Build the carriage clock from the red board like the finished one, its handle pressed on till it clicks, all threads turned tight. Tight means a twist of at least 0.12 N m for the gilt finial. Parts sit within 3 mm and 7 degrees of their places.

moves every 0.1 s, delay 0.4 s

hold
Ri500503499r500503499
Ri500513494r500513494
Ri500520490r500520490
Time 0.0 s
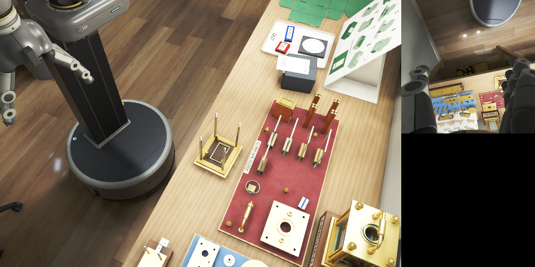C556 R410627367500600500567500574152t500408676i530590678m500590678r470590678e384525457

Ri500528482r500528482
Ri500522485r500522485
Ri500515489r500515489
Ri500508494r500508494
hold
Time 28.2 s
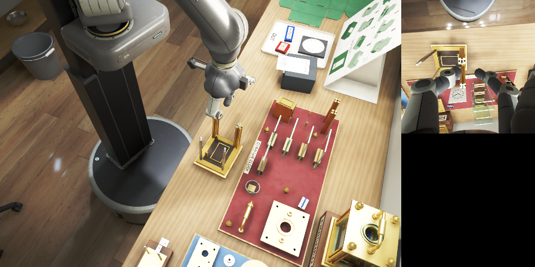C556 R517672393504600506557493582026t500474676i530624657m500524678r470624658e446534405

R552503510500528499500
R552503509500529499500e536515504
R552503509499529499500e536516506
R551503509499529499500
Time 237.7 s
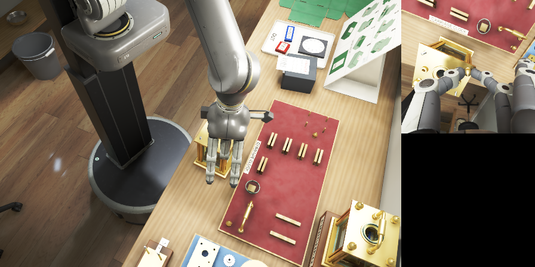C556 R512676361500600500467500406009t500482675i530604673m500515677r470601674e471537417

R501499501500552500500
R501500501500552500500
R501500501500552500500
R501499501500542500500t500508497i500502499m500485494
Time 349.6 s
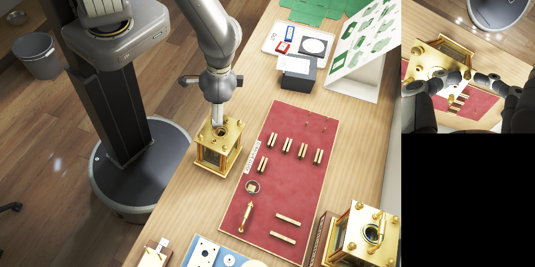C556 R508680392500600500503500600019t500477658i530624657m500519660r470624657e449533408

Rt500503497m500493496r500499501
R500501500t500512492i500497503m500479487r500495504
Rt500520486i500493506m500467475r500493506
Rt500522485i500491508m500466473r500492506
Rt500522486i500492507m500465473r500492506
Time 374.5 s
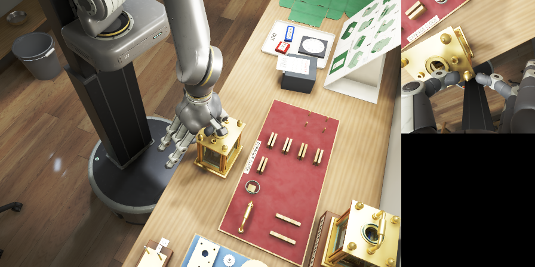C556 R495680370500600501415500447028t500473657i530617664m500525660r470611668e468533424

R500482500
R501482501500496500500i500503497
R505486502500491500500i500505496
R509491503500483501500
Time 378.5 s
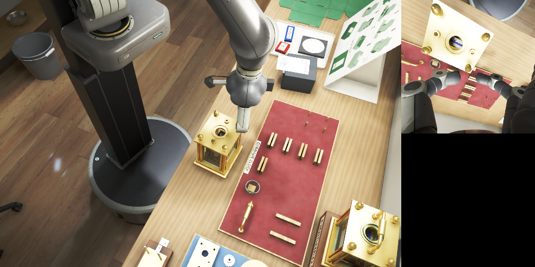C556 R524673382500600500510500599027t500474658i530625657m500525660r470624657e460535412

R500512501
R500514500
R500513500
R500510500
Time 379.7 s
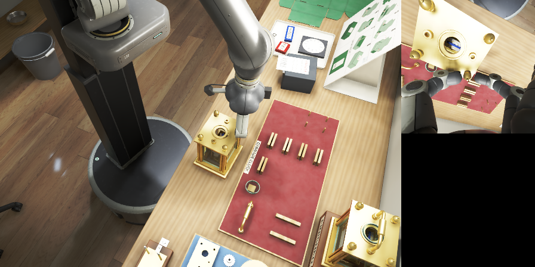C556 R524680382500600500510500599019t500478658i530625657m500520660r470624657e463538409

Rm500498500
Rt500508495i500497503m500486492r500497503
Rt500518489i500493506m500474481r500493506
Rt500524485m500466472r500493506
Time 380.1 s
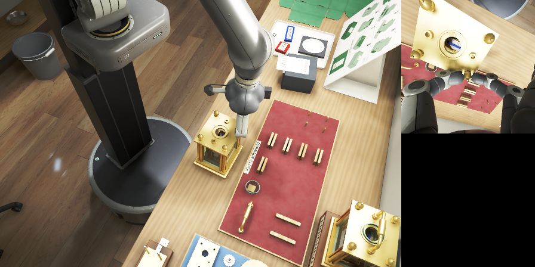C556 R524680382500600500510500599013t500480658i530625657m500516660r470624657e463538409

R499501499t500521487i500492506m500468476r500492506
R499501499500501500500t500522486i500492506m500466474r500492506
R499501500500508501500t500523485i500492506m500465473r500492506
R500501500500516501500i500492505r500492505
R500501500501523500500i500492505r500492505
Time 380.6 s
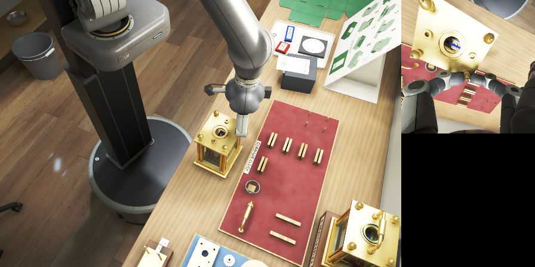C556 R524680382500600500510500599008t500482657i530619662m500513659r470618662e463538409

R500501500500527499500i500492505r500492505
R500501500500530500500i500492505r500492505
R500502500500533500500i500492504r500493504
R500502500500534500500
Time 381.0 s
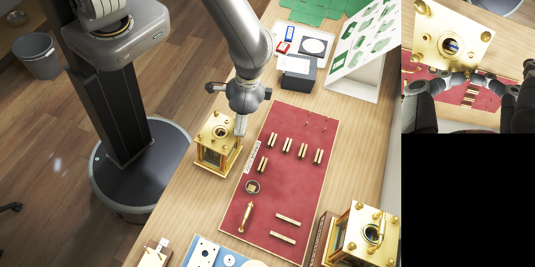C556 R524680382500600500526500597008t500483657i530609669m500513659r470609669e464538410

R499502500500534500500
R500502500500534500500i500496502r500498501
R499502500501534500500
R499502501501532500500
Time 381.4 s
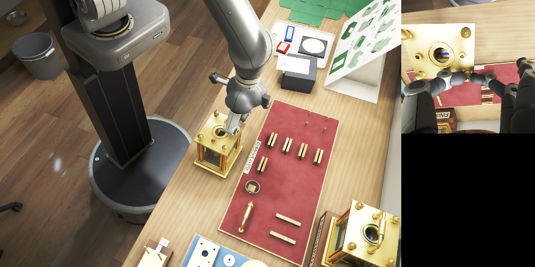C556 R525680382500600500561500579008t500483658i530601674m500514660r470601674e466537412

R499502501500529501500
R499502502500525501500
R499502502500521500500
R500503502500513500500
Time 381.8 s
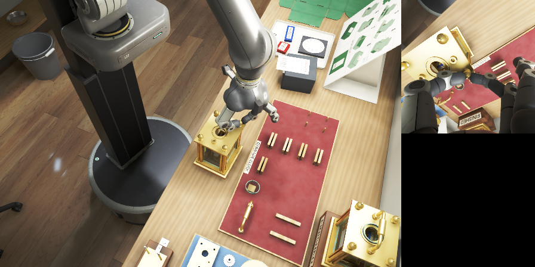C556 R525680382501600500594499535007t500483658i530595676m500513659r470598675e468537416

hold
hold
Rt500518488m500472481r500499500
R500503503t500507497m500489495
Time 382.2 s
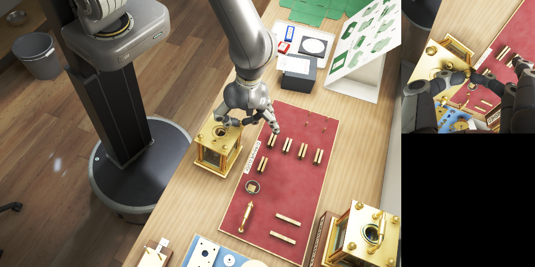C556 R525680381500600500600500503008t500482658i530595677m500513660r470598675e470537418

Rt500499500m500500501r500501500
Rt500498500m500502500r500501500
Rt500496500m500504500
Rt500495500m500505500
Rt500491500i500515492m500511500r500513492
Rt500491500i500520488r500515491
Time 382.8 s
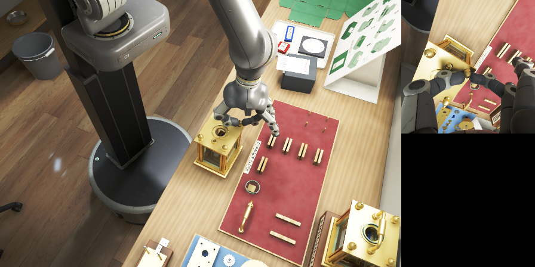C556 R525680381500600500600500501008t500481658i530595677m500513660r470598675e470537418

Rt500496500i500521487m500506501r500516490
Ri500516489r500514490
Rt500502500i500512491r500511491
Ri500507494r500509492
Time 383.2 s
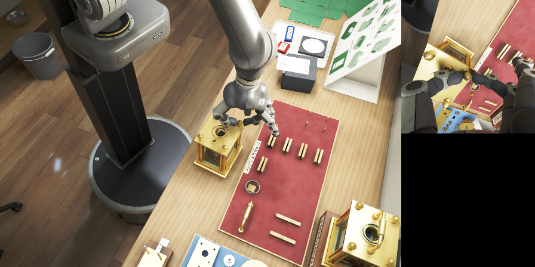C556 R525680382500600500600500500018t500477658i530597676m500518660r470600674e470537418

R500498500
R500490500i500502498
R500482499t500496500i500504496m500504499
R501481493t500489502m500512503
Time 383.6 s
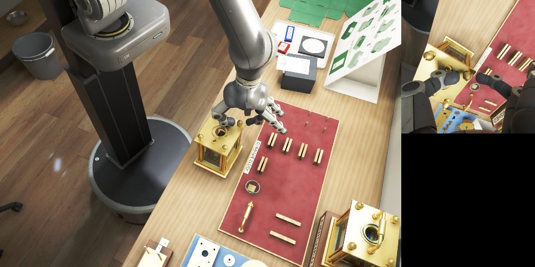C556 R525680382500600500600500500029t500472658i530621660m500524661r470619662e470537418

R503486485t500488503
R508493473501502500500i500503497
R511499462501503500500
R513504455500504500500m500501500
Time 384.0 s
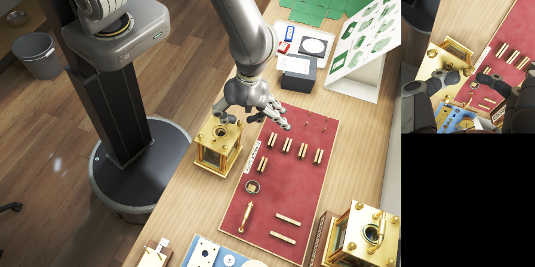C556 R525675382500600500600500500031t500472658i530621660m500526660r470624657e467535420

R513509453500506500500
R512519458500506500500i500503497
R510530464499505500500
R508539474499505499500
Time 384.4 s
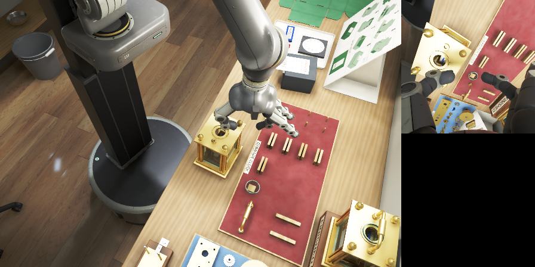C556 R528672371500600501600500498050t500462661i530621660m500536663r470624657e469537415

R505544482499505499500i500503497
R502545490499504499500
R501541496499503499500i500503497
R501531499i500503497
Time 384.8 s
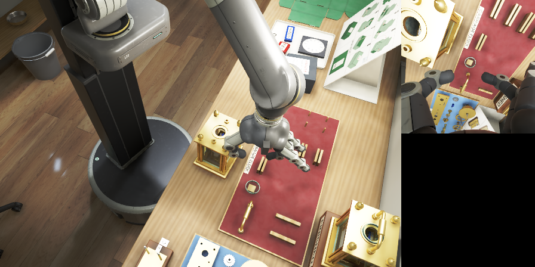C556 R533681352499600501599501490051t500461661i530620661m500536663r470624657e477549403

R500520501i500506494
R500510501
hold
hold
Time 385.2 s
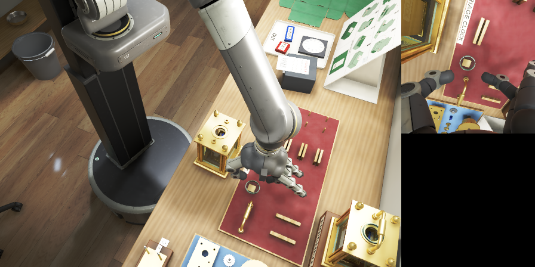C556 R534700346499600501599501483051t500461661i530618663m500536663r470624657e484561395

hold
R499503501
R499506501
R500509501
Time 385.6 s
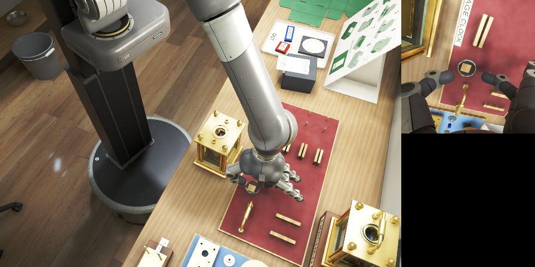C556 R535705347500600500599500483051t500461661i530619662m500536663r470624657e486564394

R500511501
R500511501
R500508500
R500504500
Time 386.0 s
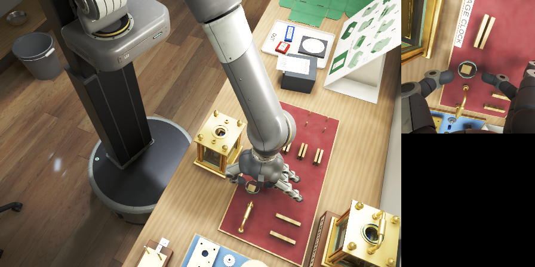C556 R534708347500600500599500483051t500461661i530619662m500536663r470624657e487565393

R500502500
hold
hold
Rt500504497m500497497
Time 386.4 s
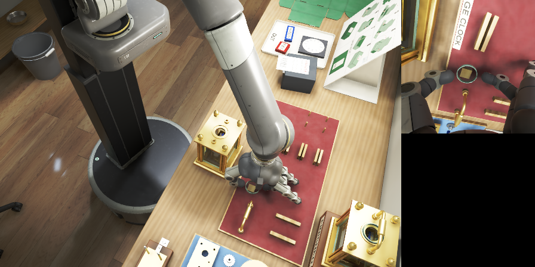C556 R534711347500600500599500483051t500461661i530619662m500536663r470624657e488567392

Rt500505497m500496497
Rm500496497
Rm500497499
Rm500494499
Rt500501500m500495500
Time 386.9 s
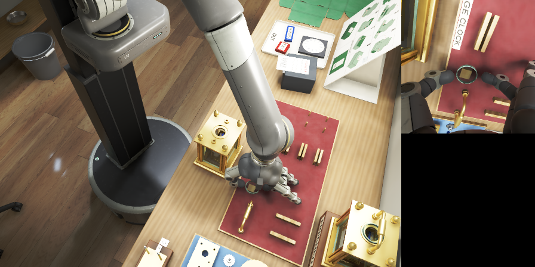C556 R535712347500600500599500483050t500462661i530619662m500535663r470624657e488568392

Rt500497501m500495500
Rm500495500
Rm500495500
Rm500495500
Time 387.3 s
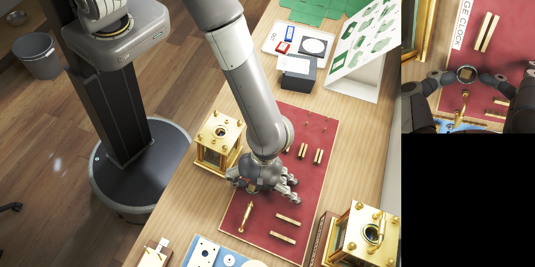C556 R534712347500600500599500483040t500466658i530619662m500530660r470624657e488568392

Rm500495500
Rm500495500
Rt500499500m500495500
Rm500495500
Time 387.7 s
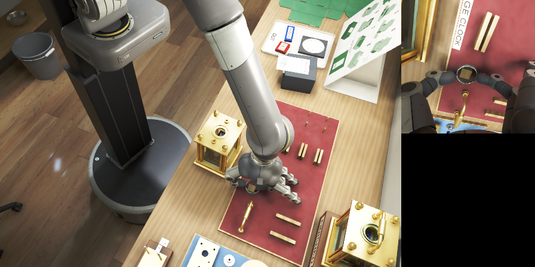C556 R534712347500600500599500483037t500464658i530619662m500525660r470624657e488568392

Rt500502500i500505495m500498499r500499501
Rt500504499i500503498m500496497r500495504
Rt500507498i500498502m500494496r500493506
R499499500t500506498i500494504r500492506
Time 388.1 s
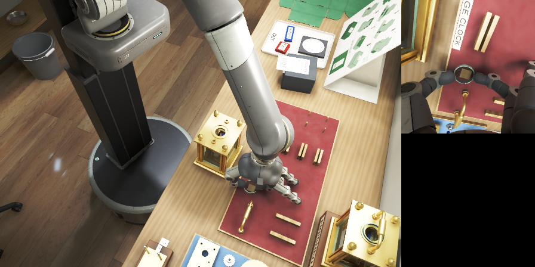C556 R534712347500600500599500483033t500463659i530619662m500520660r470624657e488568392

R500497500t500506497i500492506r500492506
R500495500i500492506r500492506
R500494500i500492505m500493496r500492505
R500492500i500493505r500492505
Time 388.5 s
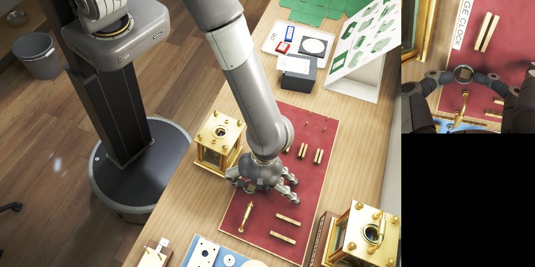C556 R534712347500600500599500483033t500463659i530619662m500519660r470619661e488568392

R500491500i500496503r500492505
R500490500i500496502r500492505
R500490500i500500499r500492504
R500491500r500491504
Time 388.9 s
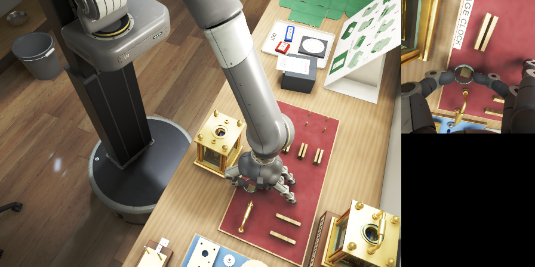C556 R534709347500600500599500483033t500463659i530608670m500520660r470610668e487566393

R500493500
hold
R500499500
hold
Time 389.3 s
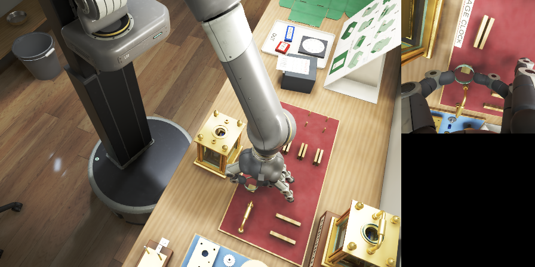C556 R534705347500600500599500483033t500463659i530601674m500520660r470600673e486563394

hold
R500490500500501500500
R500478499500502500500
R500465500500503500500
R499458501500505501500
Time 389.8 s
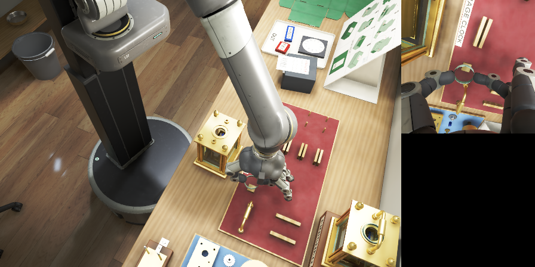C556 R534704347500600500599500483033t500463659i530601674m500520660r470596675e485563394

R498454503500507501500
R495454506500509501500
R491458511500509501500
R486465517500508501500
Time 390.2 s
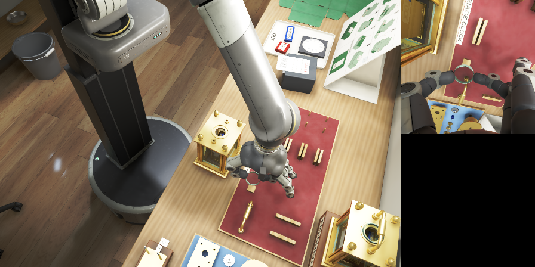C556 R534695347500600500598500480033t500463659i530601674m500520660r470596675e483558397

R481478524500508501500
R476491529500508501500
R473504533500508501500
R472512535501508501500
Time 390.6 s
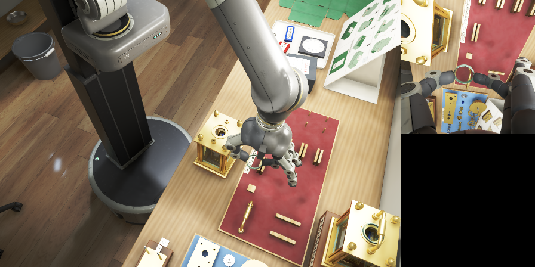C556 R531673351500600499594500467033t500463659i530601674m500520660r470596675e474543409

R475515533501506501500
R478515527500504500500
R485514518500502500500
R492512510
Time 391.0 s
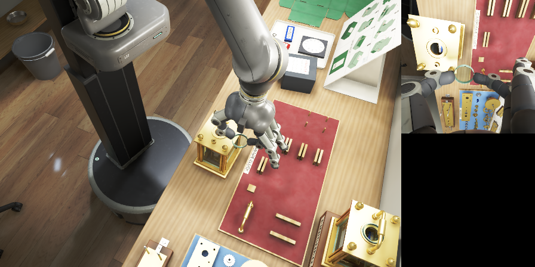C556 R522670362499600499590500456033t500463659i530601674m500520660r470596675e469537416

R497508504
hold
hold
hold
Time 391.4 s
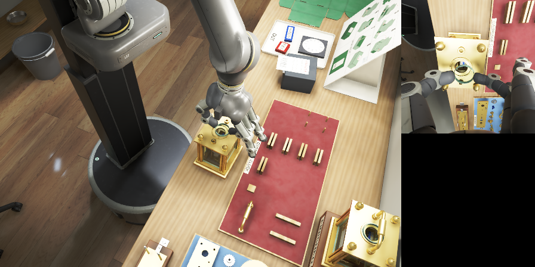C556 R512677375499600499587500450033t500463659i530601674m500520660r470596675e466534420

R500501500501501501500
R500503500
R500504500501500500500
R500503500
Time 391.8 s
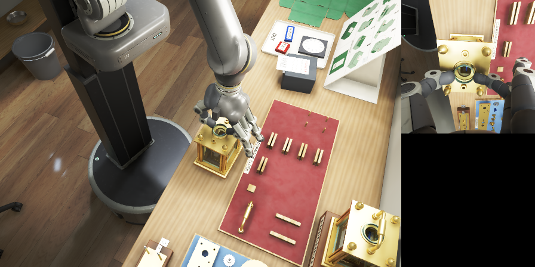C556 R512678375499600499587501450033t500463659i530601674m500520660r470596675e466534420

R500503500
hold
R500501500
hold
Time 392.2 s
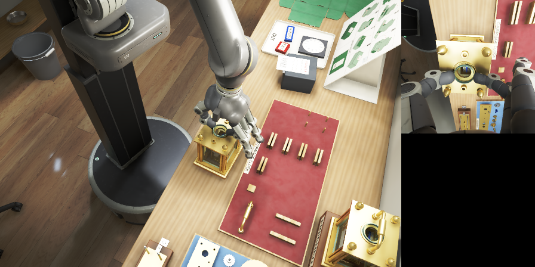C556 R512680375498600501586502450033t500463659i530601674m500520660r470596675e467535419

hold
hold
hold
hold
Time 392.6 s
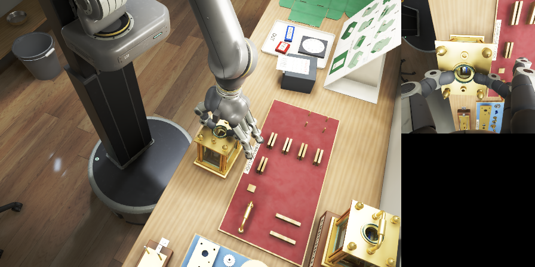C556 R512680375498600501586502450033t500463659i530601674m500520660r470596675e468535419

hold
Rt500505498i500506497m500493497r500499501
Rt500502499i500503498m500497499
Rt500500501i500499500m500501500r500500499
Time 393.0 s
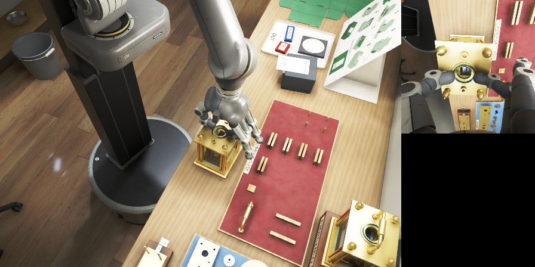C556 R512680375498600501586502450033t500463659i530601674m500520660r470596675e468535419

Rt500499502i500497502m500502500r500500499
Rt500497505i500495503m500504500
Rt500496507m500505500r500501500
Rt500492512i500509495m500513500r500512495
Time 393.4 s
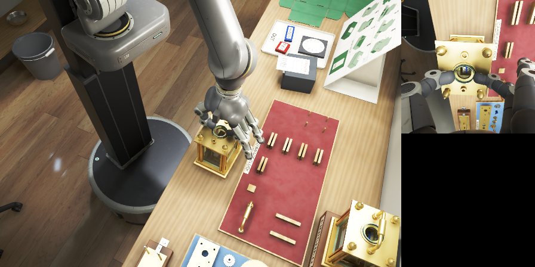C556 R512680375498600501586502450033t500463659i530604673m500520660r470595676e468535419

Rt500491511i500517488m500514503r500515492
Rt500492509i500514491m500511503r500521488
Rt500493505i500516488r500515490
Rt500494503i500511491r500512492
